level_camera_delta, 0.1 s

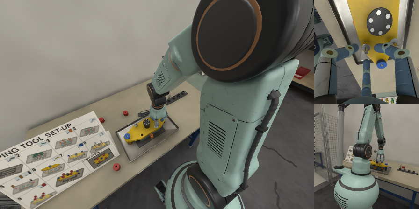R 2 564 346, 0 100 1, 13 -1 99, 38, tips 0 -28 146, 23 13 146, -23 14 147. Base. Camera 694, 0 77 64, 100 0 0

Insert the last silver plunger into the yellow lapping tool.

R508476521500500500501t500500500i500500500m500500500 B500500500
